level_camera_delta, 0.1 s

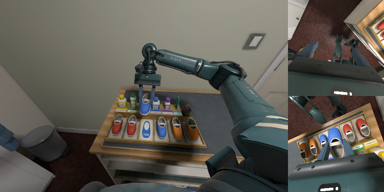R 10 276 344, -8 89 -45, -97 3 23, 41. L -342 208 83, 0 100 0, 90 0 43, 110. Base. Camera 459, 0 58 81, 100 0 0

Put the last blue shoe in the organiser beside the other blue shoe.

R503557481495486504493 L500500500500500500500 B500500500
